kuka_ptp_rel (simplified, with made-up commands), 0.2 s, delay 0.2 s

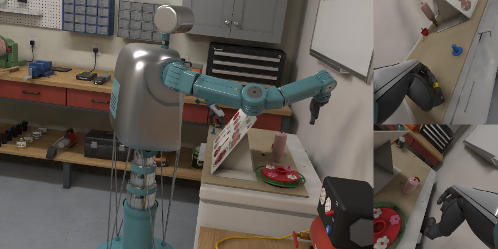R joints 82 44 -44 51 87 -88 -50, 601 -379 261, 0 0 -100, 61 79 0, 26, tips 16 18 107, 16 75 108, 6 44 74. L joints 79 60 -105 84 118 -31 -53, 493 314 8, 0 0 -100, -58 82 0, 4, tips 18 -32 106, 19 -59 107, 6 -44 72. Torso joints 352. Base. Camera -420 -1676 682, 33 90 -29, 94 -31 10

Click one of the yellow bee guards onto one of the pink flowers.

R: PTP_REL {A1 -0.08, A2 0.02, A3 0.01, A4 0.01, A5 0.01, A6 0.05, A7 -0.03}
R: GRIP(25.8)
L: PTP_REL {A1 4.25, A2 1.13, A3 -2.84, A4 2.26, A5 -0.23, A6 -0.50, A7 2.23}
L: GRIP(0.0)
L: SET_index({index_x -0.1, index_y 1.4, index_z -0.4})
L: SET_middle({middle_x 0.0, middle_y 0.0, middle_z -1.8})
